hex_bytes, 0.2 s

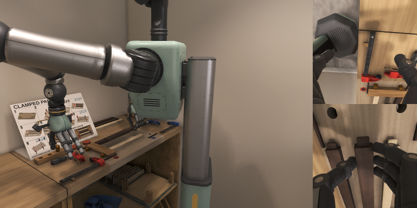R -136 489 1361, 0 100 -2, 81 -1 -59, 22, tips 0 -20 144, 23 20 146, 0 19 146, -23 19 146. L -368 390 796, 0 100 -1, -81 0 59, 99, tips 0 59 145, 23 -102 129, 0 -58 146, -23 -102 129. Base. Camera 1413, 0 24 97, 100 -1 0

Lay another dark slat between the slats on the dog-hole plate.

8057B88EA7C97F17EBF0580080080080080080080080080080080080080080080080080080035C800800800800800800800800800800800800800800800
